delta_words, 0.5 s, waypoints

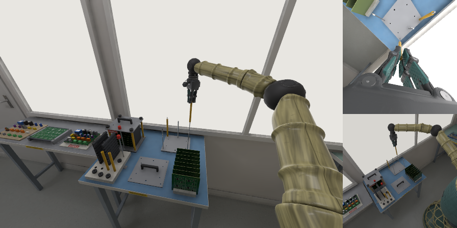R 142 345 836, 0 100 -1, -35 1 94, 7. Base. Camera 1553, 0 48 88, 100 0 0

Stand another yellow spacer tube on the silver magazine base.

R down 97 near 1 close 7 B500500500
